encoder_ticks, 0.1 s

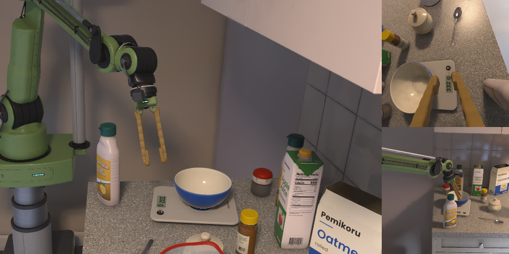R joints -36 16 109 -7 65 -140, 703 432 156, 40 15 -91, -2 -98 -18, 26. Torso joints 191. Camera 1729 291 643, -91 21 -36, 19 98 7
1644,2234,3286,1965,2788,460,26,191

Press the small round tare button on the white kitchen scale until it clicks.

1656,2294,3315,1979,2819,505,26,191
